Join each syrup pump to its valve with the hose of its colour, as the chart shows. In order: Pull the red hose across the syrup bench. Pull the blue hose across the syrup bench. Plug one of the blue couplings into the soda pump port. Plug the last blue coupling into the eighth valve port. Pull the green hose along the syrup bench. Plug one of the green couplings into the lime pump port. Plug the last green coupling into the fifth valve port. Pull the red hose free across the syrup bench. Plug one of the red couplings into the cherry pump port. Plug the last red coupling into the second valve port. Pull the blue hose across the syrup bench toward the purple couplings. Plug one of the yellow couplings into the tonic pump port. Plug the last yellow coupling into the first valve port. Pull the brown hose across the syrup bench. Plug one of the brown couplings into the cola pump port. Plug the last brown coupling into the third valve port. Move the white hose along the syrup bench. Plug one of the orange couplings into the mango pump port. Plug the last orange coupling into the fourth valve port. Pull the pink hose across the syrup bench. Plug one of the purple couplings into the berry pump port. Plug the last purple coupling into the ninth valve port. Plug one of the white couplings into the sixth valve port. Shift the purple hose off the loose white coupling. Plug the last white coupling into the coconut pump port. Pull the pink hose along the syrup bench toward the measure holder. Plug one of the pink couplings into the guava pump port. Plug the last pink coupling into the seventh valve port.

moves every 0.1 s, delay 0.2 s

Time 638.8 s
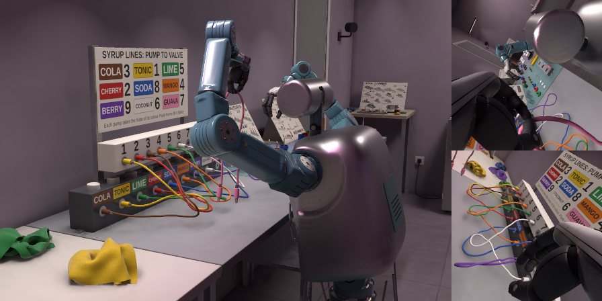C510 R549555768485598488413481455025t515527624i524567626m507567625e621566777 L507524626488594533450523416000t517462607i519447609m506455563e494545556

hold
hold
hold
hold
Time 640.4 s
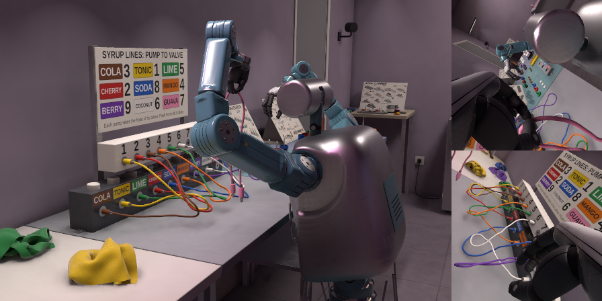C510 R549555768485598488413481455025t515527624i524567626m507567625e621566776 L507524626488594533450523416000t517462607i519447609m506455563e494545556

hold
hold
hold
hold
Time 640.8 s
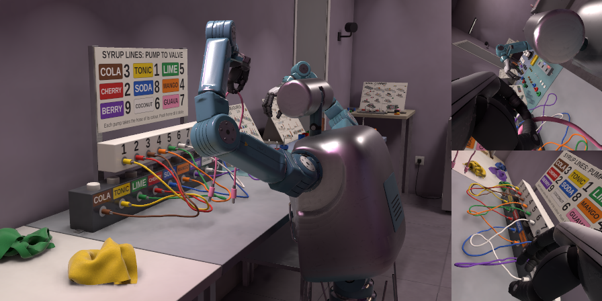C510 R549555768485598488413481455025t515527624i524567626m507567625e621566776 L507524626488594533450523416000t517462607i519447609m506455563e494545556

hold
hold
hold
hold
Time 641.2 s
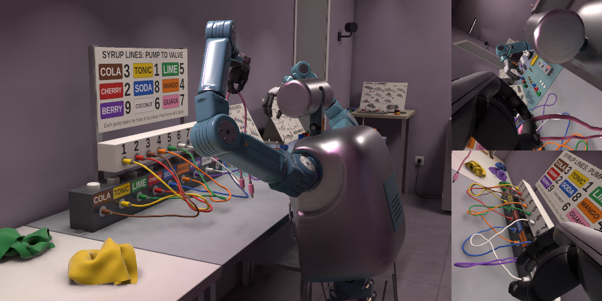C510 R549555768485598488413481455025t515527624i524567626m507567625e621566776 L507524626488594533450523416000t517462607i519447609m506455563e494545556

hold
hold
hold
hold
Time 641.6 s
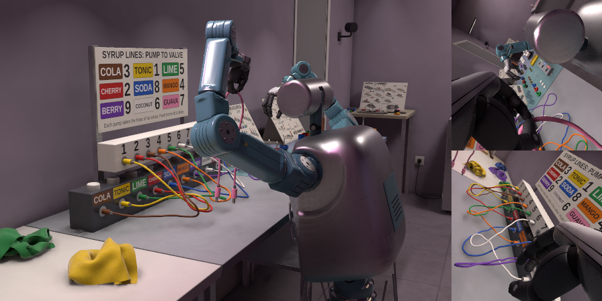C510 R549555768485598488413481455025t515527624i524567626m507567625e621566776 L507524626488594533450523416000t517462607i519447609m506455563e494545556

hold
hold
hold
hold
